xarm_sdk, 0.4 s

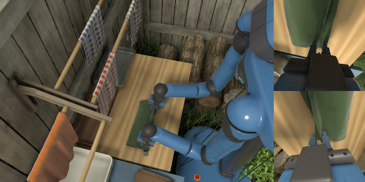R 453 -41 29, 12 0 -99, 99 0 12, 22. L 453 198 29, 12 0 -99, -99 0 -12, 22. Base. Camera 289 687 1423, 19 -50 -85, -96 -28 -5
right.set_servo_cartesian([452.5, -40.8, 28.7, 173.0, 0.2, 90.0])
right.set_gripper_position(202)
left.set_servo_cartesian([452.7, 198.1, 28.8, -172.9, -0.3, -90.0])
left.set_gripper_position(199)
base.move(0.0, 0.0, 0.0)

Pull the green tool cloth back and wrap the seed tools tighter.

right.set_servo_cartesian([452.9, -40.6, 43.0, 171.6, 0.2, 90.0])
right.set_gripper_position(283)
left.set_servo_cartesian([453.2, 198.2, 42.4, -171.6, -0.3, -90.0])
left.set_gripper_position(281)
base.move(0.0, 0.1, 0.0)
